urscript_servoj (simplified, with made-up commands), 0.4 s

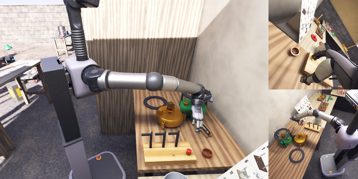R joints 100 47 46 49 92 93 -48, 490 -487 131, 0 0 -100, -70 -72 0, 65, tips 12 1 104, 20 78 105, 6 78 105, -8 34 55. Torso joints 815. Base. Camera -122 -831 697, 46 75 -48, 85 -53 -1
servoj([1.7389, 0.8206, 0.8083, 0.8516, 1.6077, 1.6162, -0.8331])
rq_move(50)
set_thumb([0.012, 0.001, 0.104])
set_index([0.020, 0.078, 0.105])
set_middle([0.006, 0.078, 0.105])
set_ring([-0.008, 0.034, 0.055])
set_torso([0.815])
set_base([0.000, 0.000, 0.0000])

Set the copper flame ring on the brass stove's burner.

servoj([1.8111, 1.0314, 0.7123, 1.0811, 1.3208, 1.1819, -1.2594])
rq_move(49)
set_ring([-0.008, 0.034, 0.056])
set_base([0.000, 0.000, 0.0005])
